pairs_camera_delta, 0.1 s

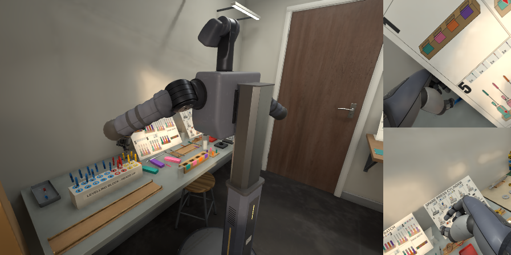R 238 -229 1434, -89 45 -2, -18 -32 93, 5, tips 15 32 125, 15 61 125, 7 43 74, -10 40 66, -21 39 59. L -452 152 1201, -8 96 25, 69 24 -68, 6, tips 15 -32 125, 16 -62 126, 6 -44 74, -10 -41 66, -22 -39 59. Base. Camera 603, 1 -95 -32

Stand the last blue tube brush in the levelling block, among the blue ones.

R: position x=+0 y=+0 z=+0 grip=+1 thumb thumb_x=+0 thumb_y=+0 thumb_z=+0 index index_x=+0 index_y=+0 index_z=+0 middle middle_x=+0 middle_y=+0 middle_z=+0 ring ring_x=+0 ring_y=+0 ring_z=+0 little little_x=+0 little_y=+0 little_z=+0 | L: position x=+0 y=+33 z=+10 rotation rx=+0.1 ry=+0.0 rz=+0.1 grip=+1 thumb thumb_x=+0 thumb_y=+0 thumb_z=+0 index index_x=-1 index_y=+0 index_z=+0 middle middle_x=+0 middle_y=+0 middle_z=-1 little little_x=+0 little_y=+0 little_z=+0
